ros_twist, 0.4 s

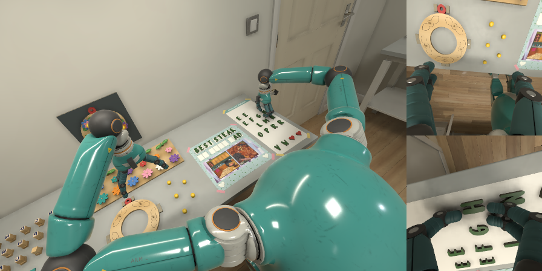R 541 -380 0, -1 0 -100, -98 22 1, 37, tips 0 -27 130, 12 26 131, -12 26 131. L 385 339 235, 0 -1 -100, 0 -100 1, 126, tips 0 75 145, 12 -74 147, -12 -74 147. Base. Camera -43 298 717, 66 -30 -69, -55 -82 -17

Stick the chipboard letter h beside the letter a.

right_twist: {linear: {x: 0.000, y: 0.000, z: 0.000}, angular: {x: 0.00, y: 0.00, z: 0.00}}
right_gripper: {position: 0.029}
right_thumb: {thumb_x: 0.000, thumb_y: 0.004, thumb_z: -0.001}
right_index: {index_x: 0.000, index_y: -0.008, index_z: -0.001}
right_middle: {middle_x: 0.000, middle_y: -0.007, middle_z: -0.003}
left_twist: {linear: {x: 0.000, y: 0.000, z: 0.000}, angular: {x: 0.00, y: 0.00, z: 0.00}}
left_gripper: {position: 0.126}
left_thumb: {thumb_x: 0.000, thumb_y: 0.000, thumb_z: 0.000}
left_index: {index_x: 0.000, index_y: 0.000, index_z: 0.000}
left_middle: {middle_x: 0.000, middle_y: 0.000, middle_z: 0.000}
cmd_vel: {linear: {x: 0.000, y: 0.000}, angular: {z: 0.000}}
